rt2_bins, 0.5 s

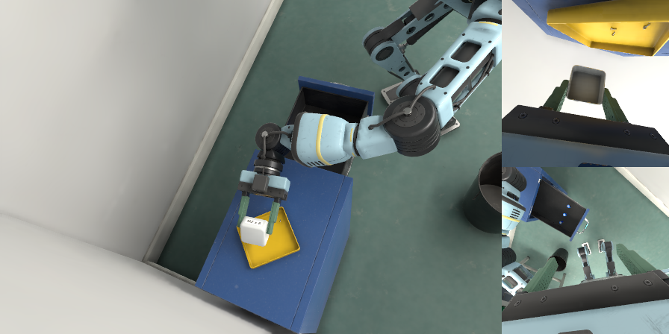R 431 29 1009, 0 0 -100, 0 -100 0, 110. L 791 404 719, 59 78 -18, -80 60 -1, 59. Camera 710 678 1562, 4 -44 -90, -91 36 -22

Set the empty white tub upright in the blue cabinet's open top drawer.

0 128 128 128 128 128 128 0 116 120 129 136 158 113 128
